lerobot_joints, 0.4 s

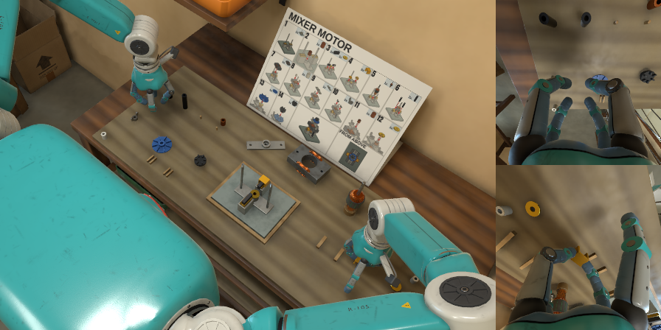R joints 100 70 -122 107 101 -51 -53, 432 -347 78, 1 0 -100, -17 99 0, 16, tips 0 -14 122, 78 0 121, 0 15 123, -80 0 120. L joints 111 65 -128 112 -73 51 7, 425 298 120, 0 0 -100, 71 -71 0, 32, tips 0 23 123, 22 0 123, 0 -22 123, -23 0 123. Torso joints 501. Base. Camera -55 -352 1034, 45 31 -84, 64 -77 6
{"right_j1.pos": 99.9, "right_j2.pos": 69.9, "right_j3.pos": -122.2, "right_j4.pos": 107.1, "right_j5.pos": 100.6, "right_j6.pos": -51.2, "right_j7.pos": -53.0, "right_grip.pos": 12, "right_thumb_x.pos": 0.0, "right_thumb_y.pos": -13.7, "right_thumb_z.pos": 122.4, "right_index_x.pos": 78.3, "right_index_y.pos": 0.0, "right_index_z.pos": 120.6, "right_middle_x.pos": 0.0, "right_middle_y.pos": 15.3, "right_middle_z.pos": 122.7, "right_ring_x.pos": -80.0, "right_ring_y.pos": 0.0, "right_ring_z.pos": 120.2, "left_j1.pos": 111.4, "left_j2.pos": 65.0, "left_j3.pos": -127.6, "left_j4.pos": 111.7, "left_j5.pos": -73.0, "left_j6.pos": 50.5, "left_j7.pos": 7.2, "left_grip.pos": 25, "left_thumb_x.pos": 0.0, "left_thumb_y.pos": 22.6, "left_thumb_z.pos": 123.2, "left_index_x.pos": 22.5, "left_index_y.pos": 0.0, "left_index_z.pos": 123.0, "left_middle_x.pos": 0.0, "left_middle_y.pos": -22.5, "left_middle_z.pos": 123.0, "left_ring_x.pos": -22.6, "left_ring_y.pos": 0.0, "left_ring_z.pos": 123.3, "t1.pos": 500.7, "forward.pos": 0.0, "left.pos": 0.0, "turn_left.pos": 0.0}

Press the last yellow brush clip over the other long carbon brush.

{"right_j1.pos": 108.2, "right_j2.pos": 65.3, "right_j3.pos": -122.4, "right_j4.pos": 119.4, "right_j5.pos": 99.1, "right_j6.pos": -52.1, "right_j7.pos": -32.7, "right_grip.pos": 1, "right_thumb_x.pos": 0.0, "right_thumb_y.pos": 6.1, "right_thumb_z.pos": 109.4, "right_index_x.pos": 76.1, "right_index_y.pos": 0.0, "right_index_z.pos": 122.3, "right_middle_x.pos": 0.0, "right_middle_y.pos": -14.2, "right_middle_z.pos": 102.3, "right_ring_x.pos": -83.6, "right_ring_y.pos": 0.0, "right_ring_z.pos": 118.2, "left_j1.pos": 111.5, "left_j2.pos": 65.1, "left_j3.pos": -127.6, "left_j4.pos": 111.7, "left_j5.pos": -72.9, "left_j6.pos": 50.6, "left_j7.pos": 7.1, "left_grip.pos": 25, "left_thumb_x.pos": 0.0, "left_thumb_y.pos": 23.0, "left_thumb_z.pos": 123.4, "left_index_x.pos": 22.6, "left_index_y.pos": 0.0, "left_index_z.pos": 123.3, "left_middle_x.pos": 0.0, "left_middle_y.pos": -22.5, "left_middle_z.pos": 123.3, "left_ring_x.pos": -22.5, "left_ring_y.pos": 0.0, "left_ring_z.pos": 123.5, "t1.pos": 499.7, "forward.pos": 0.0, "left.pos": 0.0, "turn_left.pos": 0.0}
